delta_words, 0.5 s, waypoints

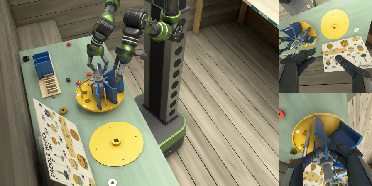R -217 1071 1221, 13 92 -37, 99 -13 4, 18, tips 0 -18 145, 12 17 147, -12 17 146. L -95 838 941, -35 94 0, 0 0 -100, 52, tips 0 35 145, 12 -34 146, -12 -34 147. Base. Camera 1230, 0 71 70, 100 1 0

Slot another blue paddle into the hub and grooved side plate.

R left 24 up 52 away 11 tipnear 5 cw 19 tipright 9 open 4t500498500i500502500m500503500 L right 0 cw 1 close 1t500500500i500500500m500500500 B500500500
